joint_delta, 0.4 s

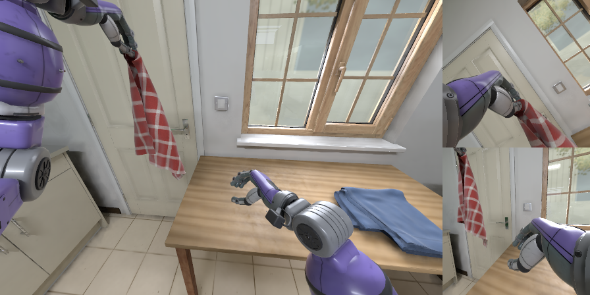R joints 34 14 -19 132 26 -65 39, 475 0 1077, 30 68 -68, 91 3 42, 31, tips 15 24 124, 21 69 125, 4 70 125, -12 71 121. L joints 104 37 -18 92 36 -88 16, 605 305 1432, 64 2 -77, -77 -2 -64, 0, tips 17 -45 122, 22 -57 125, 4 -59 125, -12 -53 122. Torso joints 478. Base. Head 6 29. Camera 153 9 1396, 87 9 -48, 10 -99 0

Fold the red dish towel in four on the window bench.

R491488503508477489517501t500499500i500501500m500501500r500501500 L503498494504500487503500t501479490i498516494m501507496r500500500 B500500500 E499500
